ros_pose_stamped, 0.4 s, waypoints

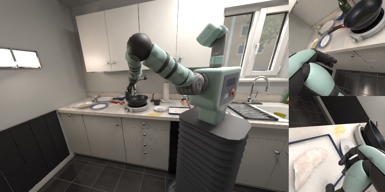R 369 -311 119, 5 -6 -100, 51 86 -2, 29, tips 13 11 91, 13 68 92, 5 37 62. L 396 361 333, 0 0 -100, -100 0 0, 81, tips 13 10 103, 18 -89 104, 3 -89 105. Base. Camera -273 699 527, 80 -54 -28, -57 -82 -5
right_pose: {position: {x: 0.3694, y: -0.3110, z: 0.1195}, orientation: {x: 0.264, y: 0.964, z: -0.021, w: 0.034}}
right_gripper: {position: 0.0287}
right_thumb: {thumb_x: 0.0131, thumb_y: 0.0109, thumb_z: 0.0907}
right_index: {index_x: 0.0129, index_y: 0.0676, index_z: 0.0916}
right_middle: {middle_x: 0.0055, middle_y: 0.0368, middle_z: 0.0624}
left_pose: {position: {x: 0.3961, y: 0.3612, z: 0.3327}, orientation: {x: -0.708, y: 0.706, z: 0.001, w: 0.000}}
left_gripper: {position: 0.0806}
left_thumb: {thumb_x: 0.0128, thumb_y: 0.0103, thumb_z: 0.1033}
left_index: {index_x: 0.0178, index_y: -0.0890, index_z: 0.1043}
left_middle: {middle_x: 0.0034, middle_y: -0.0895, middle_z: 0.1053}
base: {forward: 0.0000, left: 0.0000, turn_left: 0.000}

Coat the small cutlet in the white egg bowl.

right_pose: {position: {x: 0.3659, y: -0.3061, z: 0.1088}, orientation: {x: 0.033, y: 0.995, z: -0.051, w: 0.073}}
right_thumb: {thumb_x: 0.0133, thumb_y: 0.0102, thumb_z: 0.0905}
right_index: {index_x: 0.0129, index_y: 0.0680, index_z: 0.0914}
right_middle: {middle_x: 0.0055, middle_y: 0.0371, middle_z: 0.0623}
left_pose: {position: {x: 0.3964, y: 0.3612, z: 0.3324}, orientation: {x: -0.708, y: 0.706, z: 0.001, w: 0.000}}
